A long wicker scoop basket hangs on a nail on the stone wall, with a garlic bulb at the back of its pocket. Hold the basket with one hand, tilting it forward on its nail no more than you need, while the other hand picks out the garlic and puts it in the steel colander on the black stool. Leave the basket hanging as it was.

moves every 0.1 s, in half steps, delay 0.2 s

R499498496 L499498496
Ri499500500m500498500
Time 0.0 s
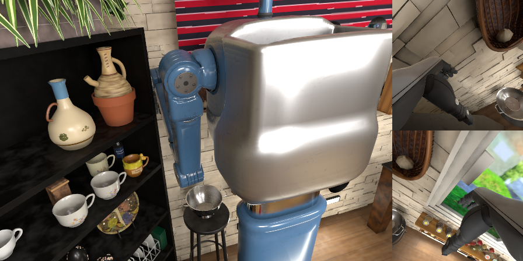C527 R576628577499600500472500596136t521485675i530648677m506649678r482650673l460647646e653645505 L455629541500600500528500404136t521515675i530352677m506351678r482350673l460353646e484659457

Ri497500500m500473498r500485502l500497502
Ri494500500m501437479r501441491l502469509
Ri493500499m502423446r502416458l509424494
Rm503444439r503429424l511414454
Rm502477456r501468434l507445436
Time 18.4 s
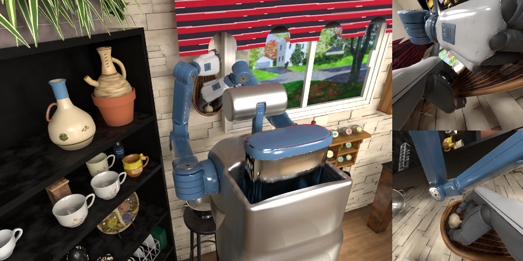C527 R511626555483579559404500472031t519530676i521604678m509562605r486557594l470555585e611652577 L509572572487503599401503487044t521469676i530401678m506405677r482404673l461404655e468666538

R500512500t503500501i500498500
R500512500t504504500i501494499m500500498r500501498l500500498
R499512498t505508498i502490498m500500495r500500496l501500496
R499512498t505509498i502490498r500500496
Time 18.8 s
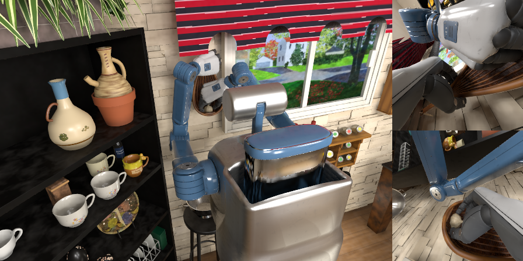C527 R512627556483579559404500472028t517532676i521602678m509562605r486557593l470555584e612653577 L509572573487503599401503487045t521469676i530401678m506405677r482404673l461404655e468667538

R499508498t505511498i502489498m500500495r500500496l501501496
R499502498499500498500m500500496r500500496l501501496
R499494496t504510499m500500496r500500496
R500486492m500500496r500501496l500501497
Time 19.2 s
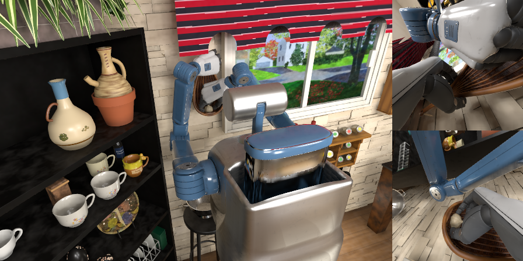C527 R512627556482579559404499472027t518532676i521601677m509562599r486557589l470556580e612653577 L510572572487503599401504487045t521469676i530401678m506405677r482404673l461404655e468667538

R504478484m500500496r500501496l500501497
R505472477m500500496r500501496l500501497
R510472467m500500496r499501496l500501497 L501498496
R516476459t500507499i500494499m500501497
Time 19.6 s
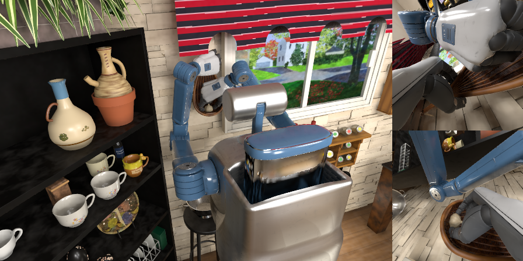C527 R512624554483579558404500472023t521535676i522597677m509562594r486558584l470557576e610649577 L510572572487503599401503487044t521469676i530401678m506405677r482404673l461404655e469666538

R521482454i500496500m500502498r499502498l500501498 Li500507499r500501500l500502500
R525490455t500503500i500498500r500502499l500501499
R524496460t500504500i500496500r500502499
R495498505500500500500t500495502i499505502m500498516r500498514l501496512
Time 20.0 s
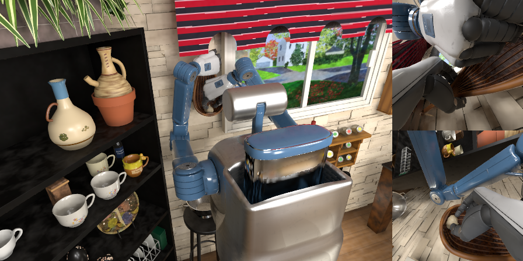C527 R516620546483579559404500472011t522544675i523589676m509563590r486559580l469559573e609643577 L510572572487503599401503487044t521469676i530401678m506405677r482404673l460405655e469666539

R485500521t500498502i499503502r500497514l501496512
Rt499500502i499501502
Rt500504500
Rt500506500i500495500
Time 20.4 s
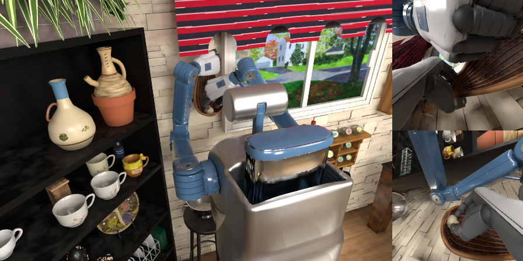C527 R516620546483579559404500472014t522542676i522593678m509561604r486557593l470555583e610644577 L510572572487503599401503487044t521469676i530402678m506405677r482404673l460406655e469666538

Rt500506500i500493500
Rt500504500
Rt500504500i501494500
Rt500504500i501493500
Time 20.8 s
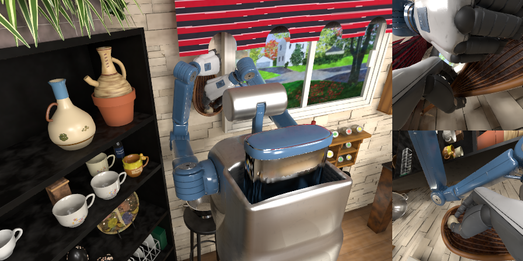C527 R516620546483579559404500472004t522549677i522586679m509562605r486557594l470555584e610643577 L510572572487503599401503487044t521468676i530402678m506405677r482404673l460406655e469666539

Rt500504500i501494500
Rt500505500i501493500
Rt500498500i500503500
R499498494t500494500i499507499
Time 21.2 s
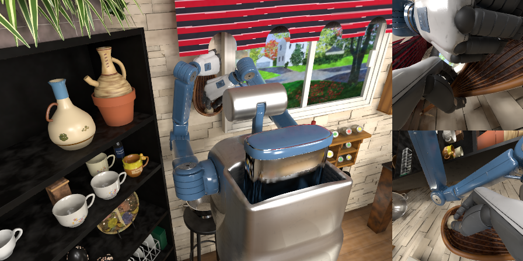C527 R516620546483579559404500472000t522554677i523578679m509562605r486557594l470555584e610643577 L510572572487503599401503487044t521468676i530402678m506405677r482404673l460406655e469666539

Rt499490500i498512499
R499498494t499489500i498512500
Rt500488500i499512500
R499498494t500488500i499512500
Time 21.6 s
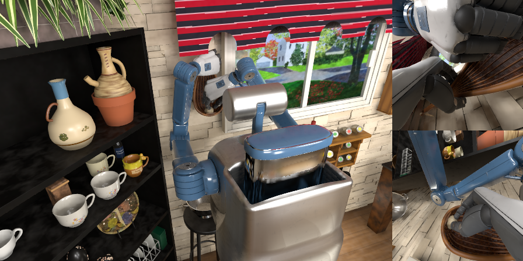C527 R516620545483579559404500472008t521545677i522588678m509562606r486557594l470555584e609643577 L510572572487503599401503487044t521468676i530402678m506405677r482404673l460406655e469666539

R499498494t501489500i500512500
R499498494t500489500i500511500
R499496494t500491500i500508500
R499496494
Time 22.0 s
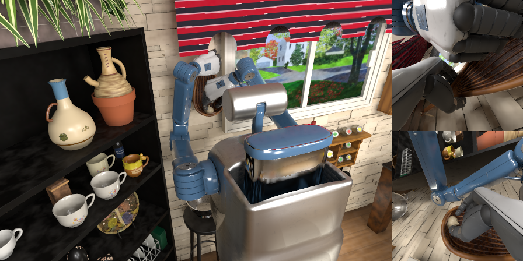C527 R516620545483579559404500472027t521533677i522601678m509562606r486557594l470555584e609643577 L510572572487503599401503487044t521468676i530402678m506405677r482404673l460406655e469666539

R499498494
R499500494
R499498494
R499498494 Lt502491499r500501500
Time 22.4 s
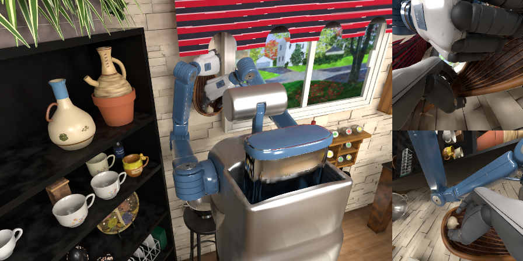C527 R516620544483579559404500472037t521526677i522607678m509562606r486557594l470555584e609643577 L510572572487503599401503487044t521468676i530402678m506405677r482404673l460406655e469666539

R499498494
hold
hold
hold
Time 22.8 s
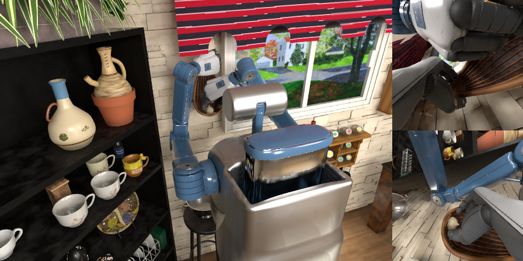C527 R516620544483579559404500472037t521526677i522607678m509562606r486557594l470555584e609642577 L510572572487503599401503487044t521468676i530401678m506405677r482405673l460406655e469666539

R492500508
R481506526
R479516538
R485524538
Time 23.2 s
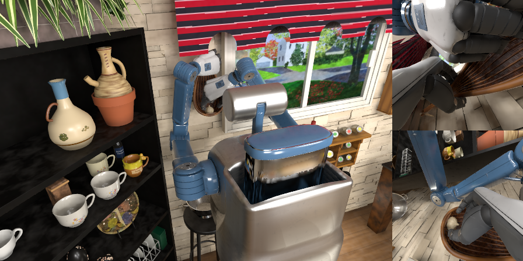C527 R514621546483579559404500472037t521525677i522607678m509562606r486557594l470555584e609644577 L510572571487503599401503487044t521468676i530401678m506405677r482405673l460406655e469666539

R492524527
R496518516 L501498496
R499510504i500501500
R499506498
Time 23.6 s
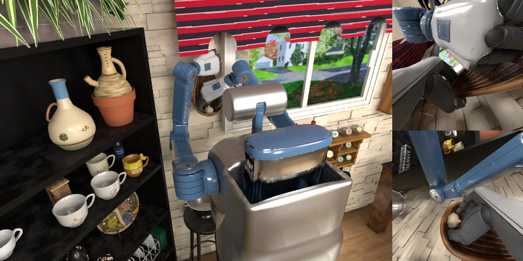C527 R511626553483579558404500472037t521526677i521606678m509562606r486557594l470555584e611649577 L510572572487504599401503487044t521469676i530402678m506405677r482405673l460406655e468666539

hold
R499502496500500498500t501499500
Rt501501500
R499504496t501504500i500497500
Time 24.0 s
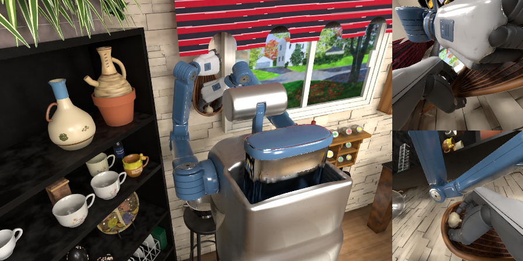C527 R511626553483579559404499472036t520526677i521606678m509562606r486557594l470555584e611650577 L510572572487503599401503487044t521469676i530402678m506405677r482405673l460406655e468666538

R501506496t501505500i500496500
R501508496t501505500
R501508496t501500500i501501500
R501510496t501503500i501497500m500500499r500500499
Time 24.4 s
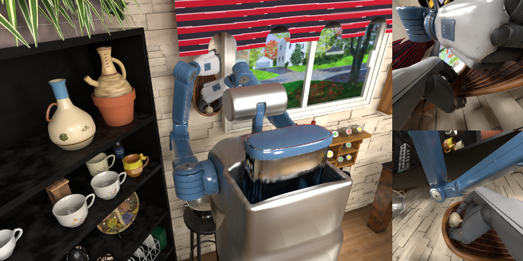C527 R512627554483579559404500472030t520530676i521603678m509561605r486557594l470555584e612651577 L510572572487503599401503487044t521469676i530402678m506405677r482405673l460406655e468666538

R499512496t502507499i502492499m500500496r500500496l501501497
Rt503510499i502489499m500499495l501501496
Rm500500495r500500496
R497506495t503511498i502490498m500500495r500500496l501501496
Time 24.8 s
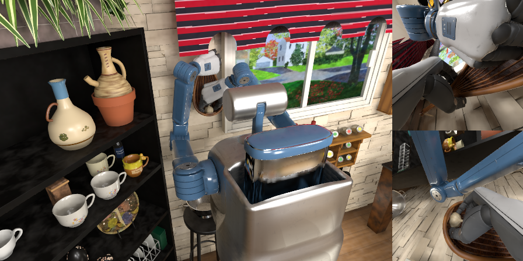C527 R512627554483579559404499473028t519531676i520601677m509561601r486557590l470556581e612651577 L510572572487503599401503487044t521469676i530402678m506405677r482405673l460406655e468666538

R497500495m500500495r500500496
R499498496m500500496r500501496l501501497
Ri502490499m500500496r500501496l500501497
Rm500500496r500501496l500501497
